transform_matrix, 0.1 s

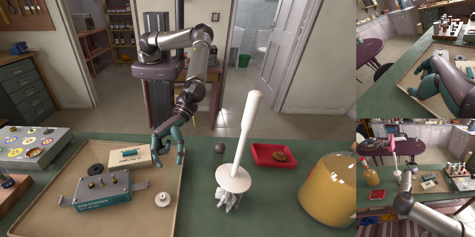R 732 298 179, 70 31 -65, 41 -91 1, 22, tips 15 21 124, 15 73 125, 6 43 74, -10 40 66, -22 39 60. Base. Camera 1028 398 536, -80 -19 -57, -22 97 -2
matrix: 0.589 0.409 0.697 0.732 0.271 -0.912 0.307 0.298 0.761 0.008 -0.648 0.179; gripper: 0.022; thumb: 0.015 0.021 0.124; index: 0.015 0.073 0.125; middle: 0.006 0.043 0.074; ring: -0.010 0.040 0.066; little: -0.022 0.039 0.060
base: 0.000 0.000 0.000

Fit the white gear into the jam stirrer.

matrix: 0.606 0.320 0.728 0.743 0.208 -0.947 0.243 0.282 0.768 0.004 -0.641 0.112; index: 0.016 0.072 0.126; ring: -0.010 0.041 0.066; little: -0.021 0.039 0.059
